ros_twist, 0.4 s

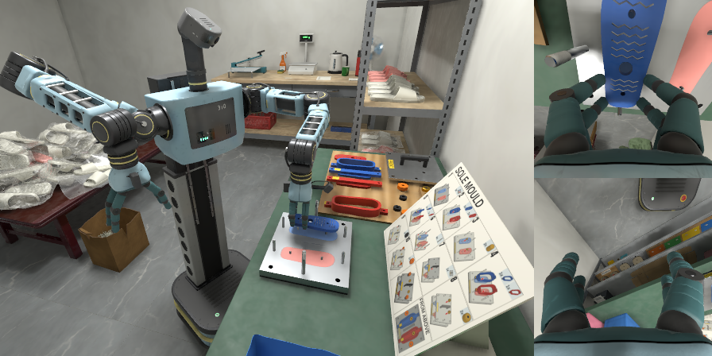R 303 -361 197, 0 0 -100, 0 100 0, 112, tips 19 -66 131, 19 66 131, -19 66 131, -19 -66 131. L 495 25 73, -1 0 -100, 58 -81 -1, 47, tips 19 33 131, 19 -30 131, -19 -29 131, -19 27 130. Base. Camera 953 -526 603, -65 59 -48, 69 72 -3

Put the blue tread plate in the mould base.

right_twist: {linear: {x: 0.000, y: 0.000, z: 0.000}, angular: {x: 0.00, y: 0.00, z: 0.00}}
right_gripper: {position: 0.112}
right_thumb: {thumb_x: 0.000, thumb_y: 0.000, thumb_z: 0.000}
right_index: {index_x: 0.000, index_y: 0.000, index_z: 0.000}
right_middle: {middle_x: 0.000, middle_y: 0.000, middle_z: 0.000}
right_ring: {ring_x: 0.000, ring_y: 0.000, ring_z: 0.000}
left_twist: {linear: {x: 0.000, y: -0.001, z: -0.009}, angular: {x: 0.00, y: 0.00, z: 0.00}}
left_gripper: {position: 0.032}
left_thumb: {thumb_x: 0.000, thumb_y: 0.000, thumb_z: 0.000}
left_index: {index_x: 0.000, index_y: 0.000, index_z: 0.000}
left_middle: {middle_x: 0.000, middle_y: 0.000, middle_z: 0.000}
left_ring: {ring_x: 0.000, ring_y: 0.000, ring_z: 0.000}
cmd_vel: {linear: {x: 0.000, y: 0.000}, angular: {z: 0.000}}
